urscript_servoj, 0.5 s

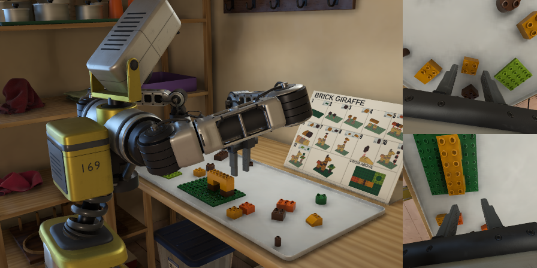R joints 107 25 -103 107 -77 80 -22, 390 -53 97, 0 0 -100, 98 19 0, 42. L joints 89 70 -91 112 -91 89 -8, 397 317 53, 0 0 -100, -77 -64 0, 45. Torso joints 318. Base. Camera -346 -1005 549, 52 81 -27, 84 -54 -3
servoj([1.8695, 0.4348, -1.7966, 1.8656, -1.3382, 1.3997, -0.3848]) # right
rq_move(157) # right
servoj([1.5496, 1.2248, -1.5804, 1.9618, -1.5914, 1.5464, -0.1352]) # left
rq_move(150) # left
set_torso([0.318])
set_base([0.000, 0.000, 0.0000])

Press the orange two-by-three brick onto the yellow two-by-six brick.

servoj([1.8280, 0.6876, -1.8587, 1.8266, -1.4107, 1.4067, -0.8909]) # right
rq_move(150) # right
set_base([0.000, 0.000, 0.0004])
